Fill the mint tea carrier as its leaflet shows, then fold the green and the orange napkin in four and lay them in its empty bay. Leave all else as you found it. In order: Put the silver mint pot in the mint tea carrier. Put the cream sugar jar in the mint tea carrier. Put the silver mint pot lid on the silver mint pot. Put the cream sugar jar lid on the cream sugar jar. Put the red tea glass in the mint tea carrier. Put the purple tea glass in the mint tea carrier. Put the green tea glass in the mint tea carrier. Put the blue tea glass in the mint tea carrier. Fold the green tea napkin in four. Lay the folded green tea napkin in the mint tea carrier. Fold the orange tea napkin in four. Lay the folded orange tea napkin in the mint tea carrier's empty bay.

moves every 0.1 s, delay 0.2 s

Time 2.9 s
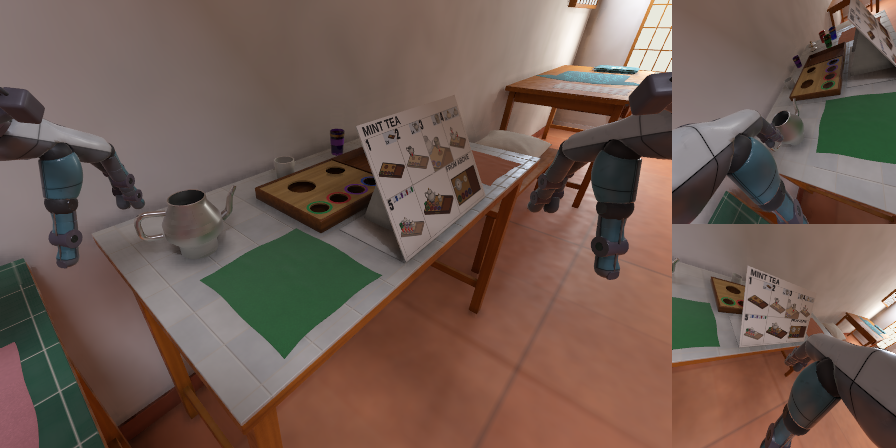C533 R576558338500600501502499600119t521486652i530630654m506630655e659567262 L419562348500600500499500400119t521513652i530370654m506370654e351582266 E501532

hold
R500499500 L500499500
R500495500e501493498 L500495500e500495499
R500490499e502486497 L500490500e500490499
R500484499e502481496 L500485499e500485498
R500481499e501479496 L500481499e500482498
R500477500501500500500e501475496 L500477500e500478498
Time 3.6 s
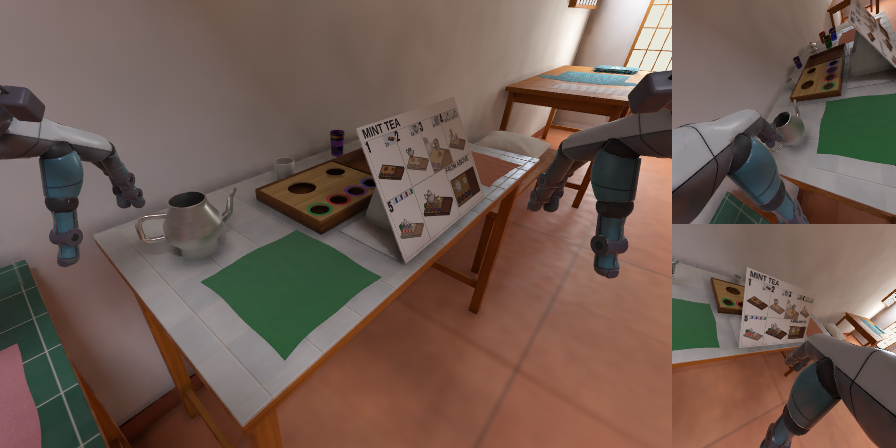C533 R576558339500600500502500600119t521486652i530630654m506630655e659565262 L419562348500600500499500400119t521513652i530370654m506370654e352581266 E501532

R500475500e500474498 L500475500e501477500
R500472500e499474500 L500472500501500500500e502476502
R500475500e499476499 L500475500e501478500
R500477500e500477498 L500477500e501478500
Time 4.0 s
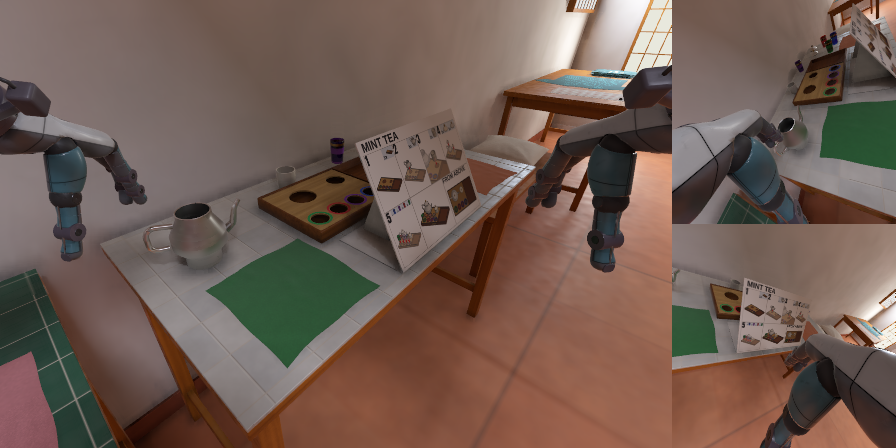C533 R576557341501600501501499600119t521486652i530630654m506630655e659563263 L419560350500600500499500400119t521513652i530370654m506370654e352580269 E501532

R500480500e500478498 L500480500e501479499
R500479500e500478498 L500479500e501479500
R500480500e500479498 L500480500e501480499
R500480500e500479497 L500480500e501480499
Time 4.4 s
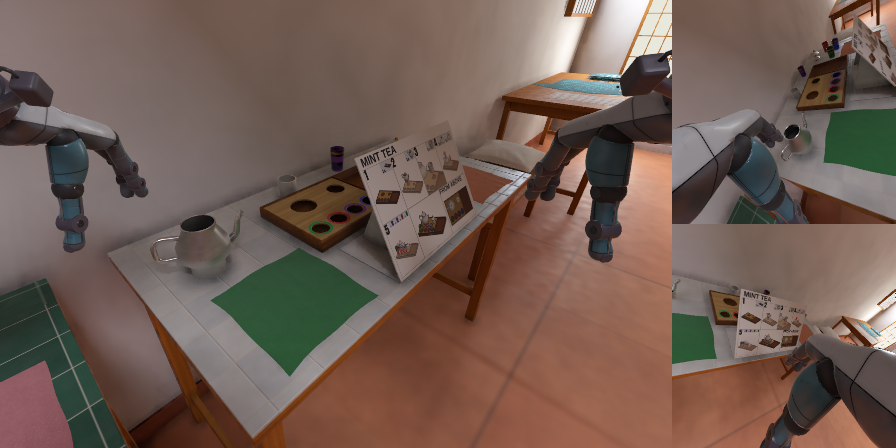C533 R576556343501600501501499600119t521486652i530630654m506630655e659562265 L419559353500600501499501400119t521513652i530370654m506370654e352580271 E501532

R500479500e500478498 L500479500e501479499
R500478500e500478498 L500478500e501479499
R500478500e500478497 L500478500e501478498
R500478500e500476496 L500478500e501477497
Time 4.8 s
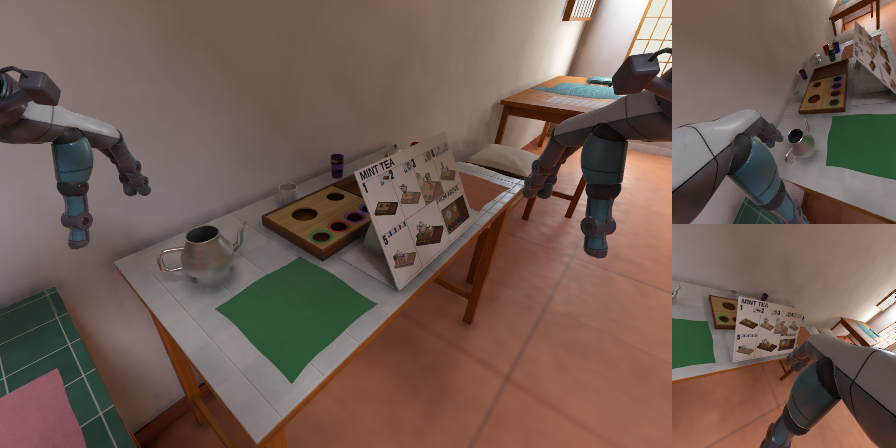C533 R577555345501600501501499600119t521486652i530630654m506630655e659562266 L419559355500600501499501400119t521513652i530370654m506370654e353579273 E501532

R500477500e500475496 L500477500e500476497
R500476500501500500500e500475496 L500476499e501476498
R500478500e500475495 L500477499e500477497
R500478500e500475495 L500478500501500500500e501477496
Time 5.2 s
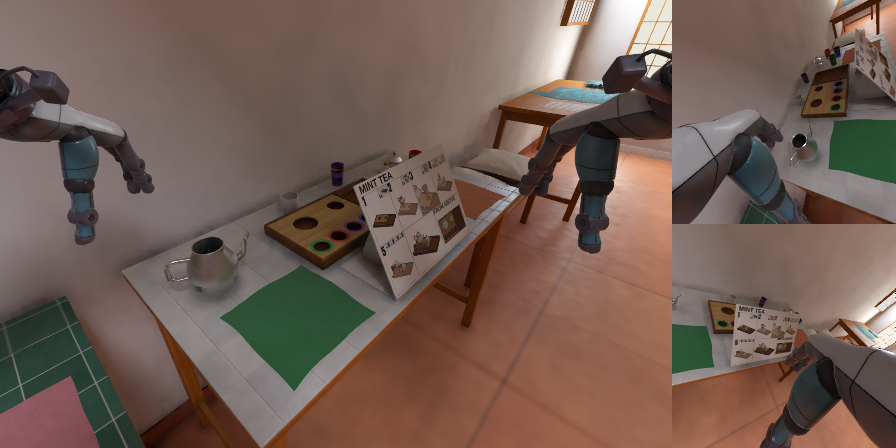C533 R577556348500600501502499600119t521486652i530630654m506630655e659562268 L419560358500600501499501400119t521513652i530370654m506370654e353580275 E501532

R500478499e500475495 L500478500e501476495
R500476499e500474495 L500476500e501475496
R500479500e500475494 L500479499e501476495
R500479500e500475493 L500479499e501477494
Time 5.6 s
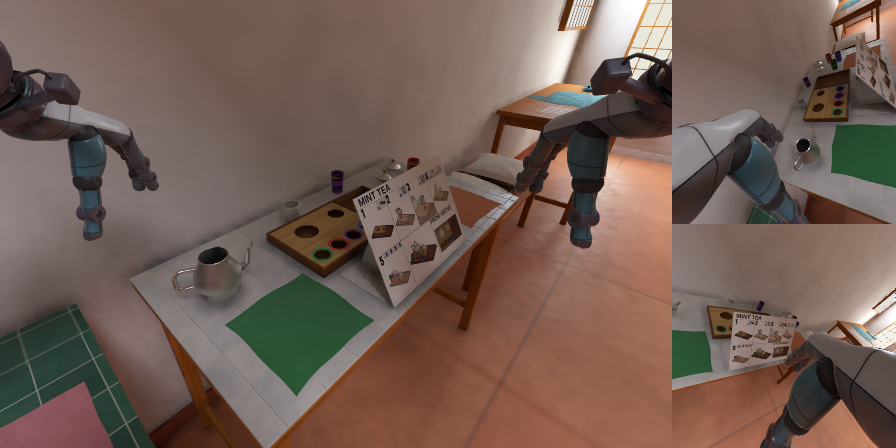C533 R577557352500600502501498600119t521486652i530630654m506630655e659561270 L419561361500600502499502400119t521513652i530370654m506370654e354580277 E501532

R500478500e499474493 L500478500e502476494
R500478499e499473491 L500478500e502475493
R500480499e499473490 L500480500e502475492
R500482500e499475490 L500482500e503477491
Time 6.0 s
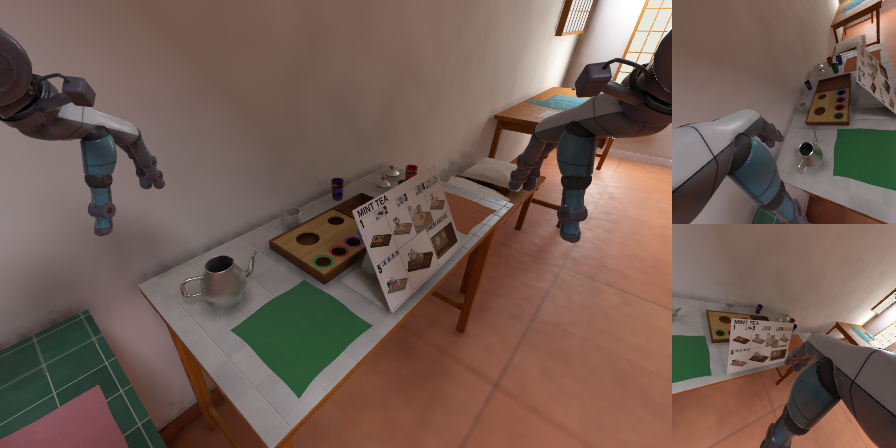C533 R577559358500600502501498600119t521486652i530630654m506630655e658561273 L420562367500600502499502400119t521513652i530370654m506370654e355581280 E501532

R500487501e498477489 L500487500e503479490
R500493501e498481489 L500493501499500500500e503484490
R500499501499500500500e499489493 L501499502e503492494
R500503502 L501504502499500500500
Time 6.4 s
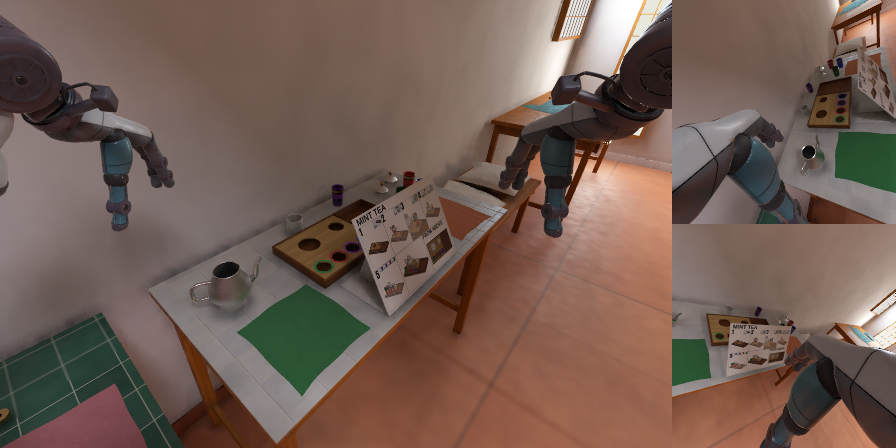C533 R577563366501600502501498600119t521486652i530630654m506630655e658563277 L420567375500600502499502400119t521513652i530370654m506370654e356583285 E501532

hold
hold
L499495499
R500498498
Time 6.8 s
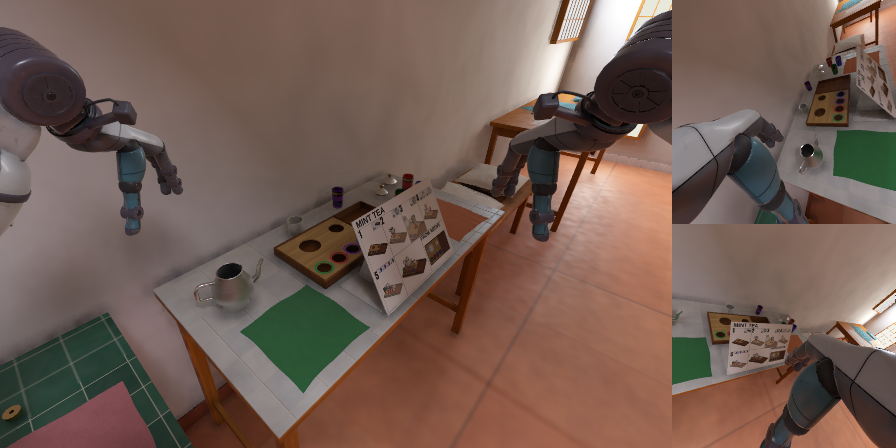C533 R577567369500600500501500600119t521486652i530630654m506630655e658564278 L420570378500600500498500400119t521513652i530370654m506370654e357586286 E501532

hold
L501498500
L503499502e499496501
L505500503501501501500e497491500
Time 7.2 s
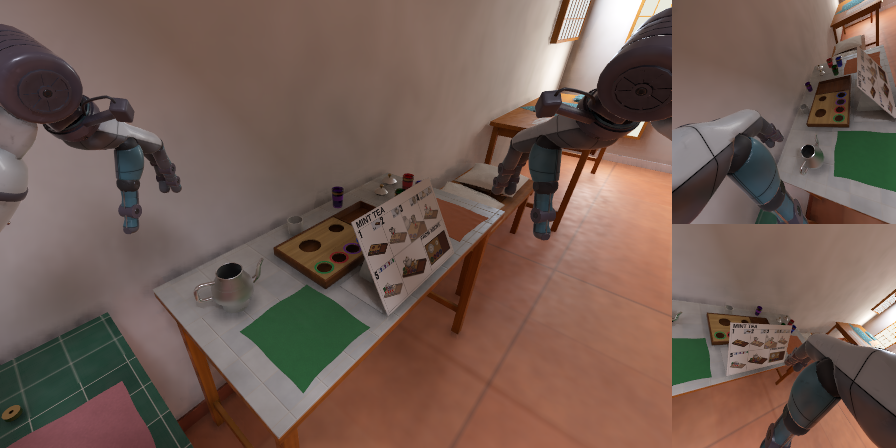C533 R577566369500600501501499600119t521486652i530630654m506630655e658564278 L420570378500600500499500400119t521513652i530370654m506370654e357586287 E501532

L506500503502502502500e494487498
L508501503502502502500e493484498
L508503503502502502500e491481496
L508505504502502502500e490478495
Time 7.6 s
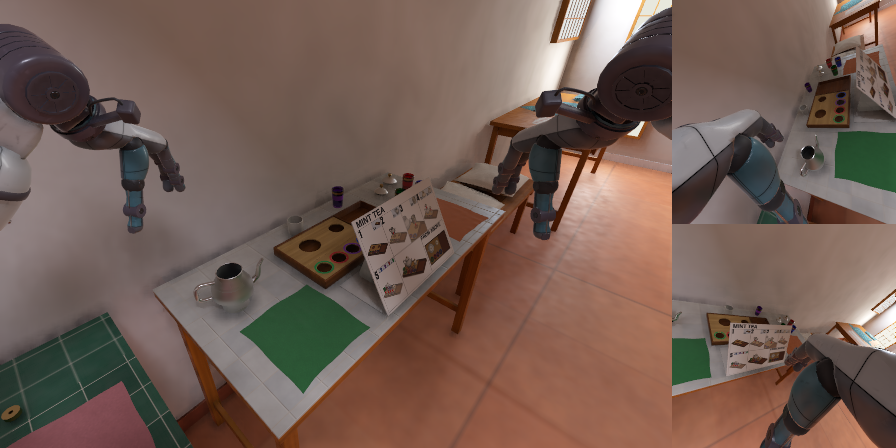C533 R577566369500600501501499600119t521486652i530630654m506630655e658564278 L422570379498600502497502400119t521513652i530370654m506370654e355581286 E501532

L507507504502502502500e489476493
L505510503501502502500e488475491
L502512502501502501500e486473488
L499516501e486474485
